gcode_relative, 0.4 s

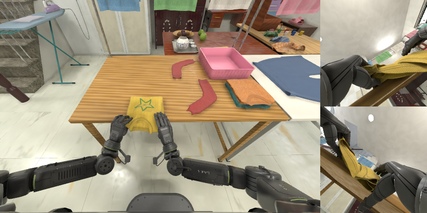R 452 14 767, 91 33 -26, 24 9 97, 81, tips 13 -10 103, 17 89 104, 3 90 106, -10 90 102, -23 88 86. L 451 142 798, 91 -33 -26, -25 9 -96, 2, tips 13 -28 105, 19 -43 106, 1 -42 107, -11 -39 103, -24 -54 91. Base. Head 0 48. Camera 131 1 1247, 67 0 -75, 0 -100 0

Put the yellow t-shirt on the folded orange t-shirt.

T1 G91 G1 X1.1 Y-0.1 Z0.5
T2 G91 G1 X0.0 Y0.0 Z0.0 A0.0 B0.0 C0.0 S0.0
